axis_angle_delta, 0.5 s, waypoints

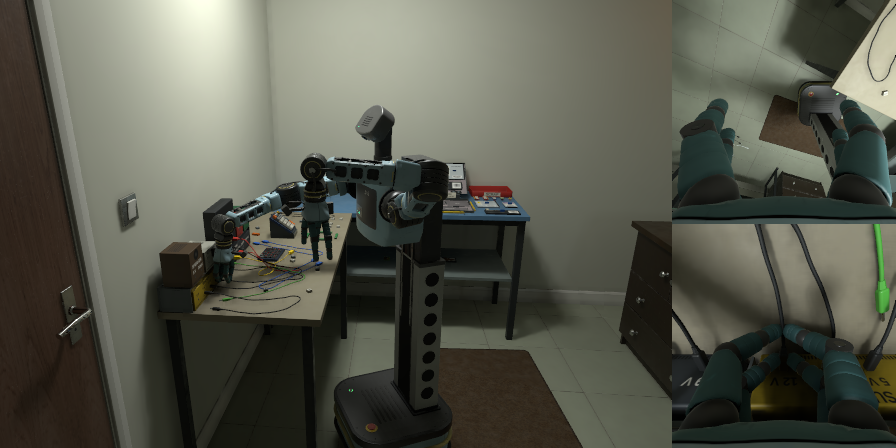R 630 -179 835, 7 -3 -100, 41 91 0, 0, tips 19 -9 129, 19 7 129, -19 9 130, -19 -10 130. L 408 366 1134, 0 0 -100, -1 -100 0, 112, tips 19 66 131, 19 -66 131, -19 -66 131, -19 66 131. Base. Camera 720 1536 1600, -29 -91 -31, -95 31 -1

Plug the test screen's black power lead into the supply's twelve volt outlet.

right position: -0.5 0.3 -0.1; rotation: 0.26 -0.12 0.96 0.5; gripper: 1.7; thumb: 0.0 -0.8 0.2; index: 0.0 0.9 0.2; middle: 0.0 0.7 0.2; ring: 0.0 -0.5 0.1
left position: 0.4 -0.1 -0.1; rotation: 0.03 0.99 -0.14 0.2
base: 0.1 0.0 0.0
